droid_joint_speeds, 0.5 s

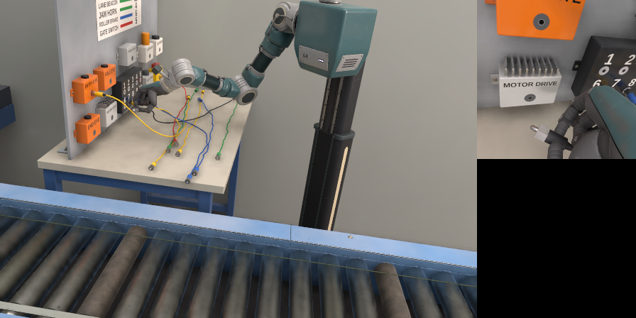R joints 8 26 -2 107 -11 -85 87, 543 -368 947, 42 2 -91, 24 -97 9, 1, tips 18 36 106, 18 58 108, 6 46 63, -10 42 56, -22 42 51. Torso joints 804. Base. Camera 1139 988 1486, -56 -71 -43, -81 58 9

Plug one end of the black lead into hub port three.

[0.05, -0.10, 0.11, 0.47, -0.48, -0.79, 0.08, 1.00, 0.000, 0.000, 0.000, 0.000, 0.000, 0.000, 0.000, 0.000, 0.000, 0.000, 0.000, 0.000, 0.000, 0.000, 0.000, 0.002, 0.000, 0.000, 0.000]
